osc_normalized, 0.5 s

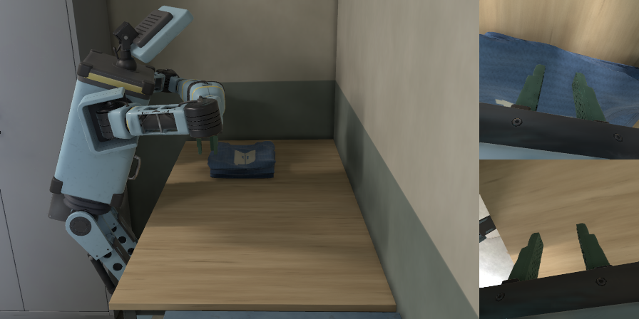R 340 -128 232, 1 8 -100, 98 -20 -1, 44. L 396 296 104, 1 -1 -100, 18 98 0, 36. Base. Camera 213 -1871 831, 13 93 -34, 99 -15 -3

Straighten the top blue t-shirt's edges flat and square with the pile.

[0.000, 0.000, 0.000, 0.000, 0.000, 0.000, 0.21, 0.001, -0.060, -0.180, 0.000, 0.000, 0.000, 0.35, 0.000, 0.000, 0.000]
